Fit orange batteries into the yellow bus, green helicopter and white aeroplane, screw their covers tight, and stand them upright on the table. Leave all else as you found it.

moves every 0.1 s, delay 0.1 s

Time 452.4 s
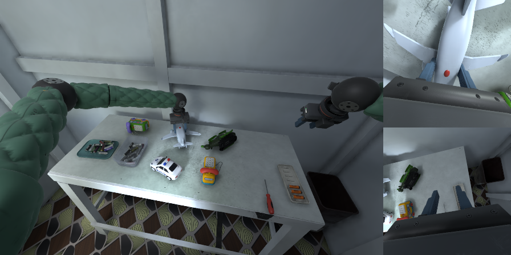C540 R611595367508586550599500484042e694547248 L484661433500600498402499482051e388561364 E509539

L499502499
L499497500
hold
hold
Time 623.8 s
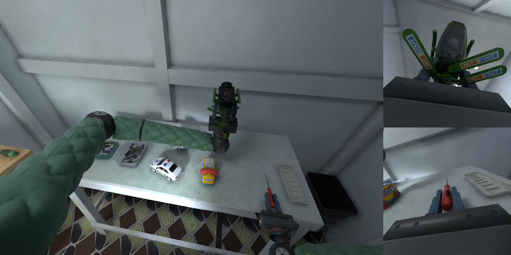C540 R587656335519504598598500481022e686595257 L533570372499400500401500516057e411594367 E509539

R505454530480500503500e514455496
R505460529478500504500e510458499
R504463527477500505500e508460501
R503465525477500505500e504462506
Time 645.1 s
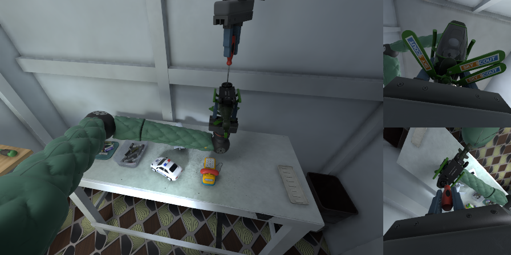C540 R532533376507600500440504420022e633477305 L533570372499400500401501516057e412594366 E509539

R500498499496449500500e502519515
R499498499496449500500e503524517
R499499500496445500500e503527519
R499499500496442500500e503528519
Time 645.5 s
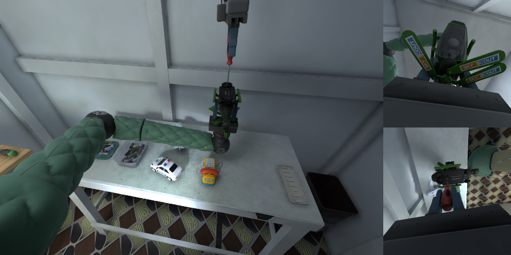C540 R532533377507600499516498401022e635485310 L533570372499400500401501516057e412594366 E509539

R499499500496442500500e502527518
R499499499496443501500e501527517
R498499499496441501500e501527517
R498499499496441500500
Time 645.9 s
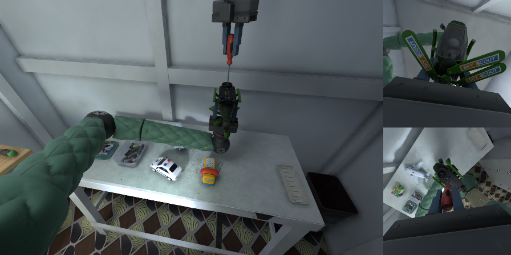C540 R532533377507600499586494449022e637494315 L533570372499400500401501516057e412594366 E509539

R498499499496442500500e498525516
R498499499496443500500
R498498498496444500500e498522513
R498499498497459500500e498513509
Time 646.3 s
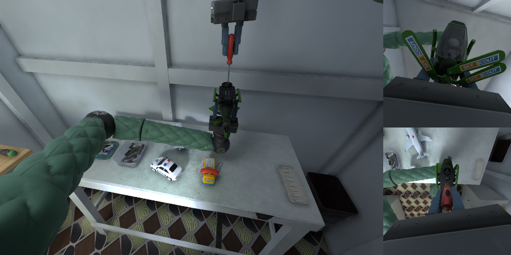C540 R532533377507600499595493531022e637503320 L533570372499400500401501516057e412594366 E509539

R499499498499478501500e498503503
R499498498500492500500
R500498498500497500500
hold
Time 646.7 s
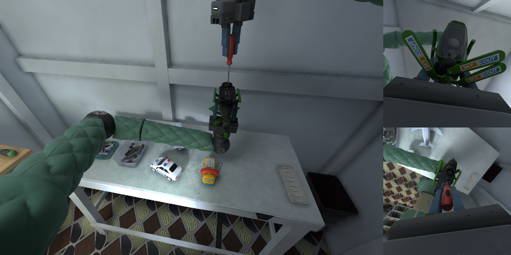C540 R531533377507600500586494550022e637503320 L533570372499400500401501516057e412594366 E509539

hold
R499498499
hold
R499498498
hold
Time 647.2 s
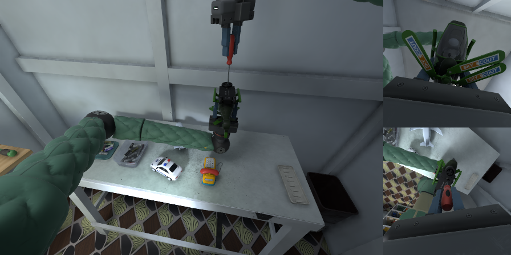C540 R531533377507600499586494550022e637503320 L533570372499400500401501516057e412594366 E509539

R499499499500501500500
R499500500500504500500
R500502500500507500500
R500505499500507500500
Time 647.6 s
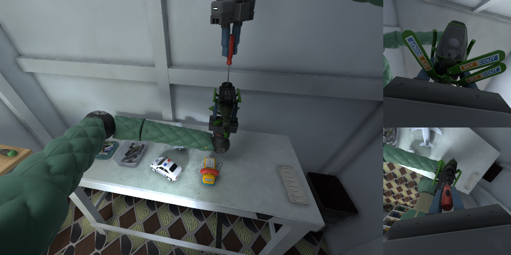C540 R531534377507600499588494546022e637503320 L533570372499400500401501516057e412594366 E509539

R500506498501514500500e500501501
R500504498503534500500e499493497
R501502498503551500500e498488495
R501502498503558499500
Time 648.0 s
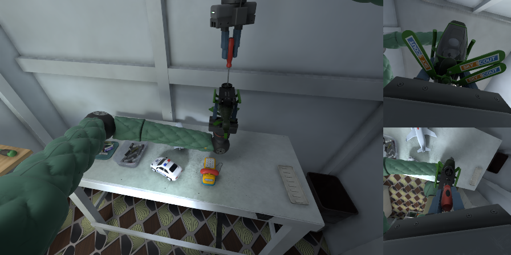C540 R532535377507600499599493512022e637499317 L533571372500400500401501516057e411595365 E509539

R501501499504559499500e496484494
R501502499504559499500e495482493
R501502498504559499500
R500502497504558499500e494484493
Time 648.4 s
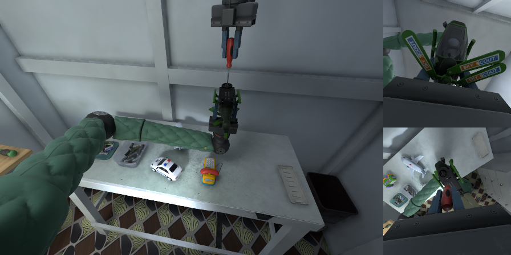C540 R532535377506600499572495431022e636490313 L534571372500400500401500516057e412595366 E509539

R501502498504559499500e492481492
R500502497503559499500e491480492
R500502497503559499500
R500502497503558499500e488481493
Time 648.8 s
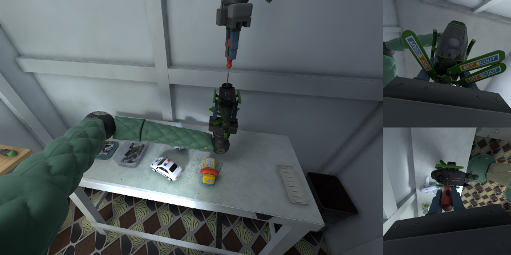C540 R532535377506600499495499400022e634480307 L534571372500400500401500516057e412595366 E509539

R500502498503559499500
R499502497503558499500e484478492
R499502497503559499500
R499502497503559498500e480477492
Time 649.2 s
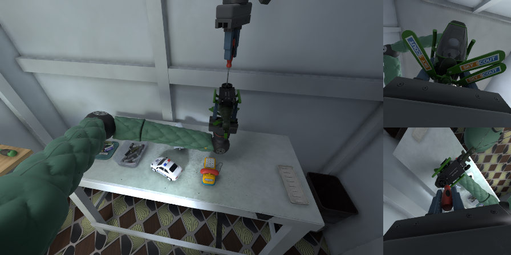C540 R532535377506600499421504439022e629469300 L534571372500400500401500516057e412594366 E509539

R499502498503559499500e477476492
R499502498503559499500
R499502498503558499500e474478492
R499503499503559499500e470476490
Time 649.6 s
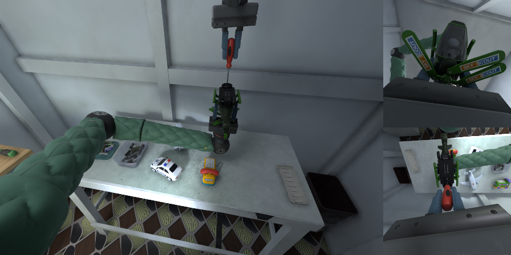C540 R532536377506600500403506522022e620457292 L534571372500400500401500516057e412595366 E509539

R499502499503558499500e468477491
R499502499503560499500e465477491
R499500499503550499500
R500495498501527499500e486496503
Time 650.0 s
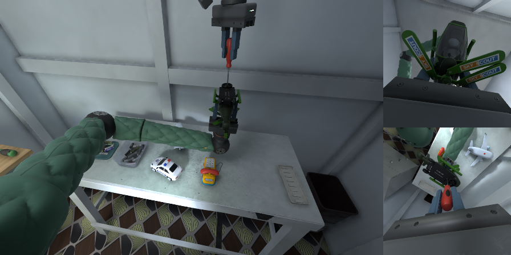C540 R531535377507600499453504588022e608445285 L534570372500400500401500516057e412594366 E509539

R500492498499502500500e508513515
R502494499498477501500e523525524
R503497499498462501500e525528526
R503499498497453501500
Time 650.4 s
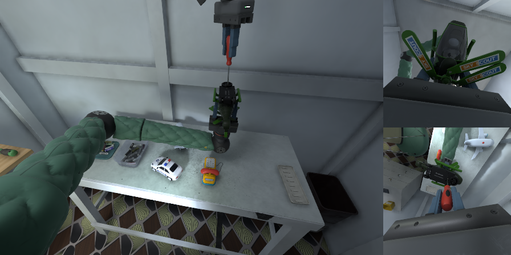C540 R531534377507600499445505584022e616451289 L534570372499400500401501516057e412594366 E509539

R501498497496445500500e522532526
R500498497496443500500e518531525
R499498498496443501500e517532525
R500499498496441501500e517533525
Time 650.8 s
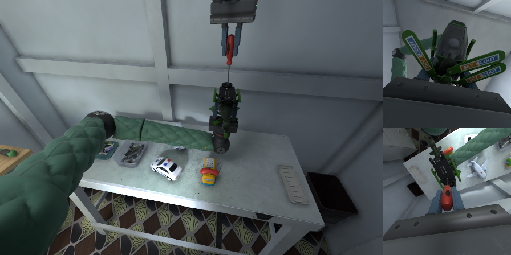C540 R532533376507600499402507518022e625463297 L533570372499400500401501516057e412594366 E509539

R501499499496441501500
R501499500496442500500e512532523
R501499500496443500500e508529521
R500498499496445501500e506523517
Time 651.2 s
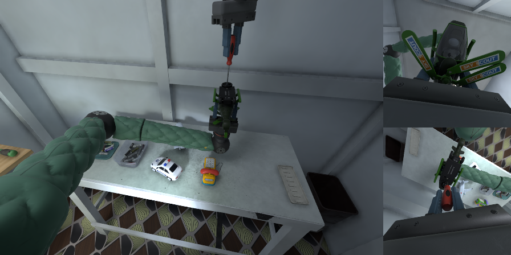C540 R532533377507600499423504436022e631475304 L533570372499400500401501516057e411594366 E509539

R500498499497448501500e504518514
R499498499497450500500e503520515
R499499499497446500500e503526519
R499499500496443501500e503527519
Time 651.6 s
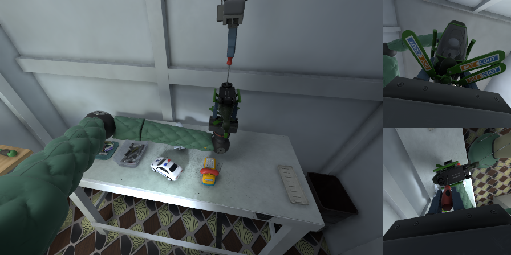C540 R532533377507600499492500400022e634483309 L533570372499400500401501516057e412594366 E509539

R499499501496442501500
R499499500496443500500e501528519
R499499499496442500500e501526517
R498498499496442501500e500526517
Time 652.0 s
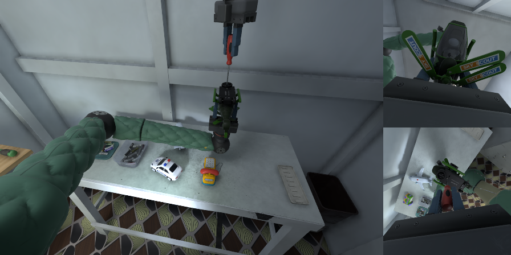C540 R532533377507600499571494430022e636492314 L533570372499400500401501516057e411594366 E509539

R498499499496442501500e499526517
R498499499497443500500
R498499498497444500500e498524515
R498499498496449501500
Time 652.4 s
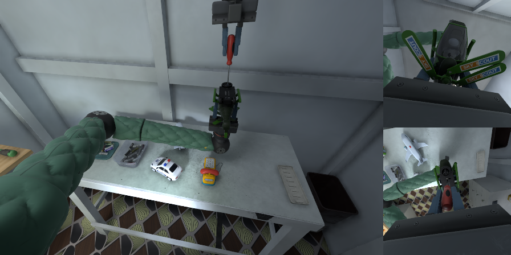C540 R532533378507600499599493509022e637502319 L533570372499400500401501516057e412594366 E509539

R498499498497467501500e498515509
R499499498499484500500
R499498498
R499498498500499500500
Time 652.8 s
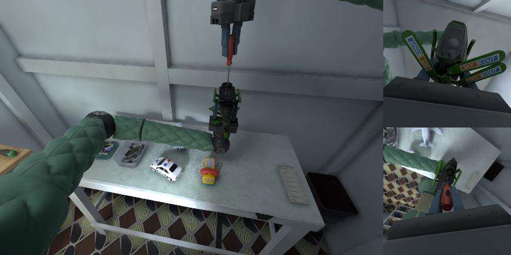C540 R531533377507600499587495549022e637504321 L533570372499400500401501516057e412594365 E509539

hold
hold
R499500500500503500500
R499501500500505500500
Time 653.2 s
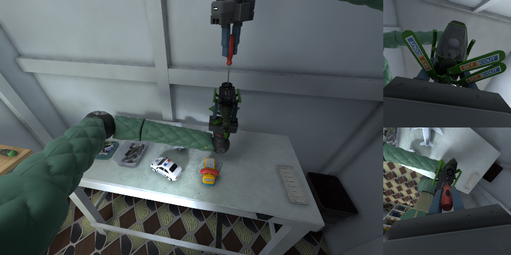C540 R531534378507600498588495548022e637505321 L533570372499400500401501516057e412594366 E509539

R500505499500506500500
R500507499501510500500
R501504499502528500500e499497499
R501502499504548499500e499488495
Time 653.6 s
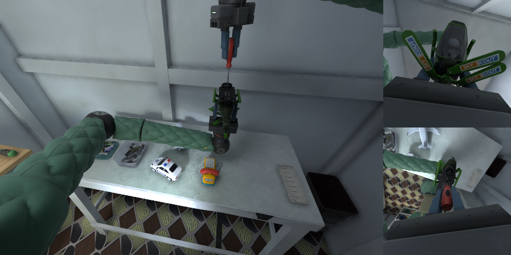C540 R532536378506600498596494527022e637504320 L533571372499400501401501516057e411595365 E509539

R501500498505556499500e498486494
R500500498505558499500e497485494
R500501499504558499500e497485493
R501501499504560499500e496483493
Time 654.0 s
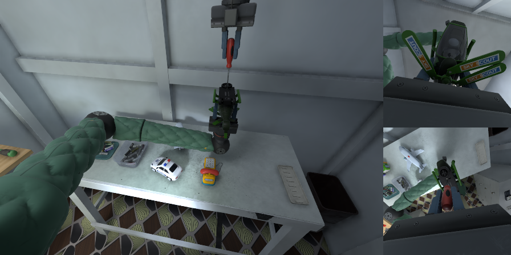C540 R532536378507600498584493446022e637495315 L533570372499400501401501516057e412595366 E509539

R501501498505559499500
R500501497505559499500e495483492
R500501498505559499500e493481491
R500501498505560499500e491480491
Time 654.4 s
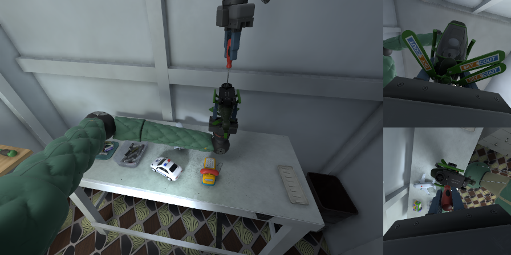C540 R532536377507600498512497401022e635485310 L533570372500400501401501516057e412595365 E509539

R499501498504558499500e491481492
R499501498504558499500
R499501498505558498500e487479492
R500502498505558498500e485477490
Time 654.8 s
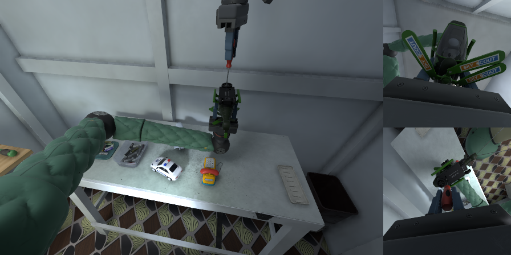C540 R532536377506600498432502427022e632475304 L534570372500400501401500516057e412595366 E509539

R499501498505558498500e483477491
R499501499504560498500e481477491
R499501499504559498500e478476491
R500501499504558498500e477476490
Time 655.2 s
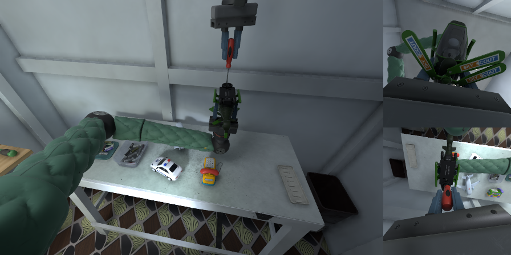C540 R531536376505600498400505505022e625463297 L534570372500400501401500516057e412594366 E509539

R500501500504558498500
R500501500504559497500e470475490
R500502500504558497500e466473489
R500500499504555497500
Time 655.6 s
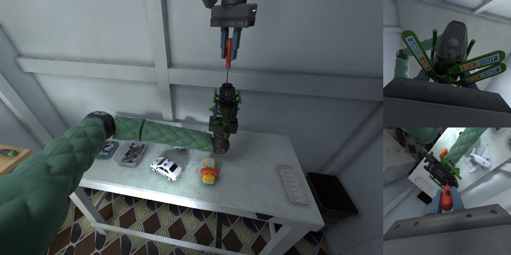C540 R531536377505600498439504579022e615451289 L534571372500400500401500516057e412594366 E509539

R500495499502535498500
R501491499500510498500e497506510
R503493499499485498500e515521521
R503497499498466500500e521527524
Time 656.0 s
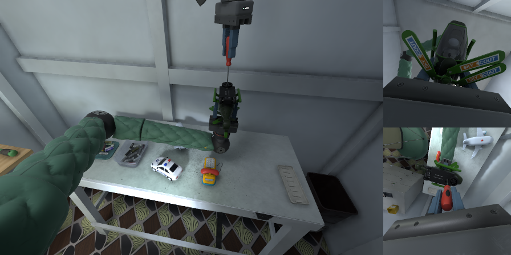C540 R531534377507600498456505590022e615451289 L534570372499400500401501516057e412594366 E509539

R502498498497456501500
R501498497497449501500e521531524
R501498497497445501500e519531524
R500498497496442501500
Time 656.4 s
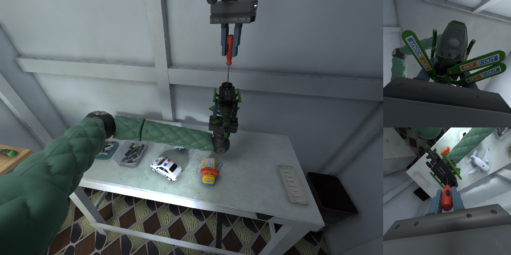C540 R531534377507600499407507536022e624462296 L533570372499400500401501516057e412594366 E509539

R501498498496442501500e515533525
R501499499496442501500
R501498499496444501500e510529522
R501499500496447500500
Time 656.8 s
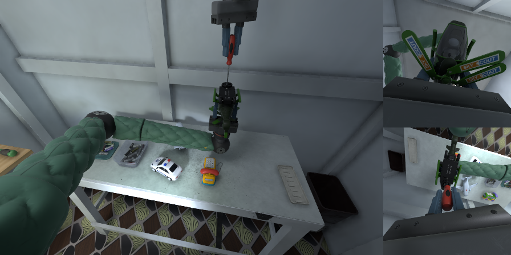C540 R532534377506600498412504452022e631474303 L533570372499400500401501516057e412594366 E509539

R500498500497450500500e503520515
R500499499497447501500e502518513
R500498499497443501500e504522516
R499499500496443501500
